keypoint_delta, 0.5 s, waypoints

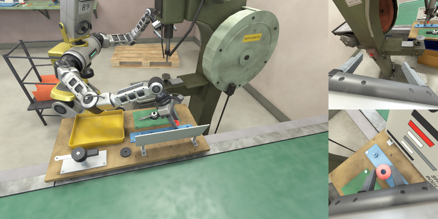R 77 567 573, 45 89 -10, -21 0 -98, 40. L 46 365 1240, 64 48 -60, -76 42 -49, 110. Base. Camera 1426, 3 65 76, 100 -4 0

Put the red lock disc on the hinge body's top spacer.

R422499554487500517514501533 L500500500 B500500500
